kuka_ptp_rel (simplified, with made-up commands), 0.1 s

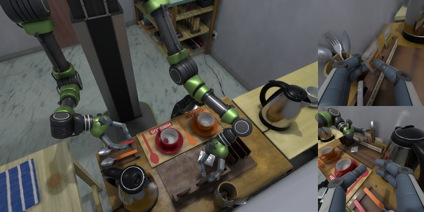R joints 1 -4 118 71 -100 41, 505 -36 199, 60 64 -47, 73 -68 0, 18, tips 0 -18 145, 12 17 147, -12 17 147. L joints 19 31 56 54 -102 -15, 711 231 97, 66 -62 -42, -75 -54 -38, 5, tips 0 13 145, 12 -11 146, -12 -7 146. Torso joints 576. Base. Camera 871 -9 865, -58 18 -80, 33 94 -3

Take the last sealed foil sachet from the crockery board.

R: GRIP(17.5)
L: PTP_REL {A1 -0.12, A2 -1.26, A3 3.40, A4 -0.06, A5 0.13, A6 1.77}
L: GRIP(0.0)
